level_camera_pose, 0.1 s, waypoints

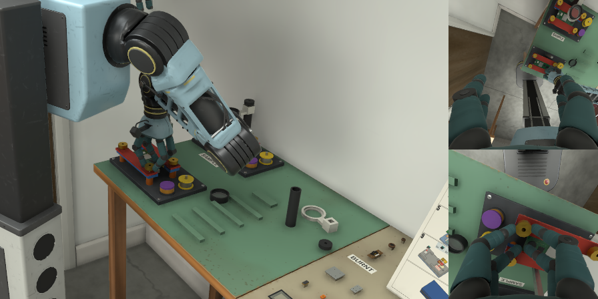R -125 691 1274, 0 100 0, -86 0 51, 20, tips 19 -17 131, 19 19 131, -19 8 128, -19 -10 128. L -232 321 1450, 0 100 0, 86 0 -50, 112, tips 19 66 131, 19 -66 131, -19 -66 131, -19 66 131. Base. Camera 759, 4 45 89, 100 -8 0
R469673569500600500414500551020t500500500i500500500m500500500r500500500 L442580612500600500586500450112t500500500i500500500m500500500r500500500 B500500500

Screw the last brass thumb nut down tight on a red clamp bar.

R469673569500600500414500550026t500496500i500504500m500502499r500499499 L442580612500600500586500449112
